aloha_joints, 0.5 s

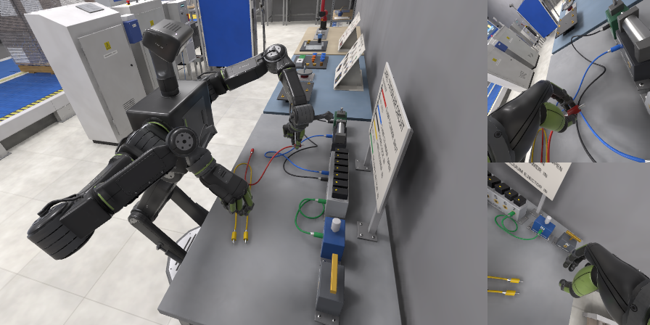R joints 142 87 -113 140 -97 86 -124, 348 -311 246, 0 0 -100, 100 -7 0, 24, tips 16 27 124, 24 66 125, 6 66 125, -10 40 66, -21 39 59. L joints 111 23 -122 95 -73 103 -4, 436 193 119, -1 0 -100, 39 -92 0, 10, tips 15 -33 124, 24 -58 126, 7 -59 125, -10 -43 56, -22 -42 51. Torso joints 421. Base. Camera 542 -733 749, -28 74 -61, 95 30 -8
[1.944, 0.394, -2.134, 1.660, -1.272, 1.794, -0.074, 0.10, 0.015, -0.033, 0.124, 0.024, -0.058, 0.126, 0.007, -0.059, 0.125, -0.010, -0.043, 0.056, -0.022, -0.042, 0.051, 2.481, 1.518, -1.980, 2.435, -1.701, 1.504, -2.162, 0.25, 0.016, 0.027, 0.124, 0.024, 0.066, 0.125, 0.006, 0.066, 0.125, -0.010, 0.040, 0.066, -0.021, 0.039, 0.059, 0.421, 0.000, 0.000, 0.000]

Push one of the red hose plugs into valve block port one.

[1.814, 0.333, -2.169, 1.514, -1.584, 1.652, -0.464, 0.00, 0.018, -0.056, 0.116, 0.022, -0.047, 0.122, 0.006, -0.047, 0.120, -0.010, -0.043, 0.056, -0.022, -0.042, 0.051, 2.482, 1.519, -1.979, 2.435, -1.699, 1.505, -2.163, 0.25, 0.015, 0.027, 0.124, 0.024, 0.066, 0.125, 0.007, 0.067, 0.125, -0.010, 0.040, 0.066, -0.021, 0.039, 0.059, 0.421, 0.000, 0.000, 0.000]
